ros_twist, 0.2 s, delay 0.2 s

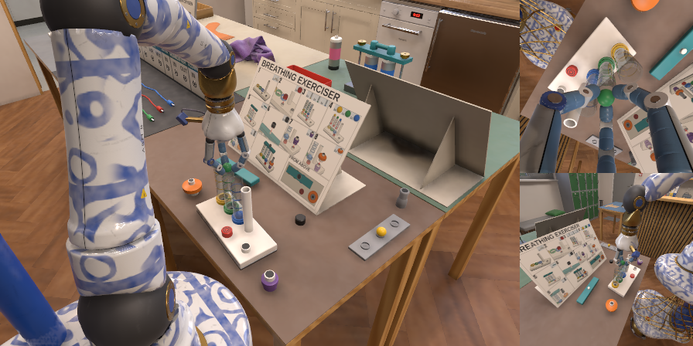R 380 278 164, 0 0 -100, 98 18 0, 19, tips 0 -18 147, 15 9 146, -16 9 146. Base. Camera 44 -307 658, 47 64 -61, 79 -61 -3

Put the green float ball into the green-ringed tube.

twist: {linear: {x: 0.003, y: -0.001, z: -0.002}, angular: {x: 0.00, y: 0.00, z: 0.00}}
gripper: {position: 0.025}
thumb: {thumb_x: 0.000, thumb_y: -0.013, thumb_z: 0.000}
index: {index_x: 0.009, index_y: 0.005, index_z: 0.000}
middle: {middle_x: -0.009, middle_y: 0.004, middle_z: 0.000}
cmd_vel: {linear: {x: 0.000, y: 0.000}, angular: {z: 0.00}}
